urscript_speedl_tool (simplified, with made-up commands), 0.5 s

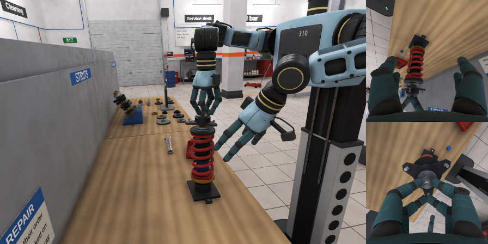R 71 185 667, 0 100 0, 78 0 63, 13, tips 19 -14 131, 19 15 130, -19 6 127, -19 -6 127. L 138 235 511, -35 86 38, -73 0 -68, 112, tips 19 66 131, 19 -66 131, -19 -66 131, -19 66 131. Base. Camera 1264, -1 31 95, 100 3 0

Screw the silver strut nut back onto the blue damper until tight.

right: speedl(in_tool([0.011, -0.025, 0.000, -0.01, 0.00, 1.51]), a=5)
right: rq_move(255)
right: set_thumb([0.000, -0.010, 0.005])
right: set_index([0.000, 0.016, 0.010])
right: set_middle([0.000, 0.014, 0.009])
right: set_ring([0.000, -0.014, 0.009])
left: speedl(in_tool([0.000, 0.000, 0.000, 0.00, 0.00, 0.00]), a=5)
left: rq_move(0)
left: set_thumb([0.000, 0.000, 0.000])
left: set_index([0.000, 0.000, 0.000])
left: set_middle([0.000, 0.000, 0.000])
left: set_ring([0.000, 0.000, 0.000])
set_base([0.000, 0.000, 0.000])
